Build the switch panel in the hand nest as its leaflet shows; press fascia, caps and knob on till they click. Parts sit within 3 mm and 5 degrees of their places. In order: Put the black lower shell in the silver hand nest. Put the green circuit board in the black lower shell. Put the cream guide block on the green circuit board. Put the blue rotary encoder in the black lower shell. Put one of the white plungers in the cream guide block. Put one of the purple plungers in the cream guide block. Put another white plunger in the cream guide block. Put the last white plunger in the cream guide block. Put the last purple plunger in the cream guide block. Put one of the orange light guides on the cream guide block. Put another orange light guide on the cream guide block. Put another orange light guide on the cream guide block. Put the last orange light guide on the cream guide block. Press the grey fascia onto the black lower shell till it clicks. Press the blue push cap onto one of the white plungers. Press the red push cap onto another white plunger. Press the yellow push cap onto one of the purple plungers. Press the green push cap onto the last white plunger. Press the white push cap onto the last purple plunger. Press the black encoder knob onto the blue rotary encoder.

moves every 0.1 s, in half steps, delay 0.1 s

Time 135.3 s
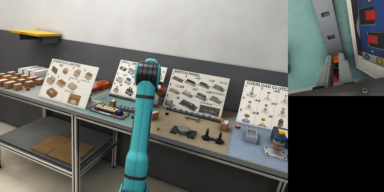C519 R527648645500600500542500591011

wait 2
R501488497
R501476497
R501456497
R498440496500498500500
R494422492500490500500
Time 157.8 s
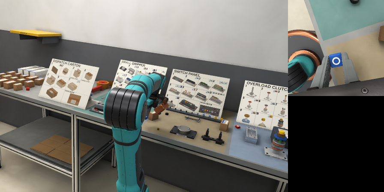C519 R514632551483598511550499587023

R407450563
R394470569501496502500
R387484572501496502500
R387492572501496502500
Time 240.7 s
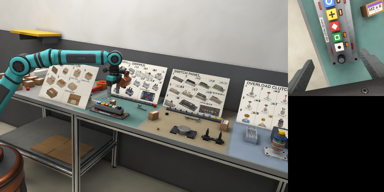C519 R464620586500600500542500591090

hold
hold
hold
hold
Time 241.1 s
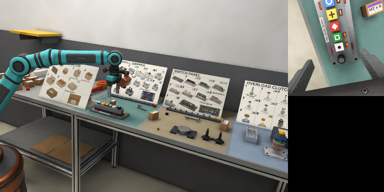C519 R464620586500600500542500591090

done
